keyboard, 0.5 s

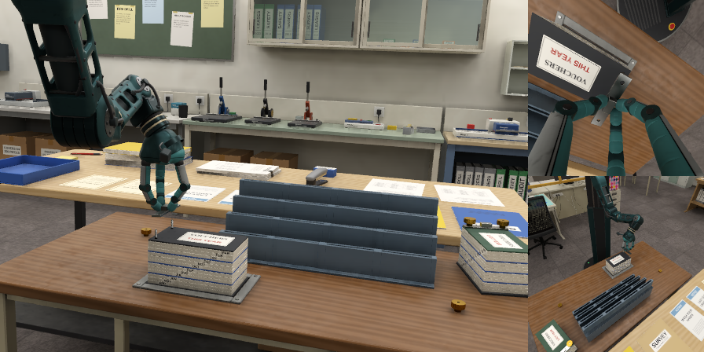R -209 293 1139, 0 100 0, -97 0 26, 10, tips 0 -23 153, 7 4 153, -8 4 152. Base. Camera 461, 1 19 98, 100 -4 0

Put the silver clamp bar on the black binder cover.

> f17 x10
